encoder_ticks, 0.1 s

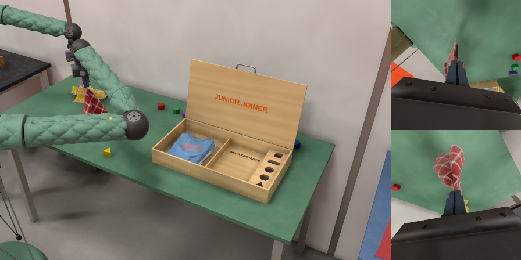R joints 83 53 -66 123 92 -94 15, 658 -175 270, 14 20 -97, -82 58 0, 2. L joints 115 23 -109 98 123 -71 -59, 733 -67 270, -14 -20 -97, 82 -58 0, 2. Torso joints 606. Base. Camera -536 -1528 1172, 71 43 -56, 52 -85 0
2992,2646,1292,3451,3094,982,2219,2,3355,2312,810,3161,3452,1235,1372,2,606,0,0,2048

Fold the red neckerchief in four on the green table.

2989,2664,1301,3423,3114,981,2111,5,3363,2295,807,3151,3456,1250,1441,4,603,0,0,2048
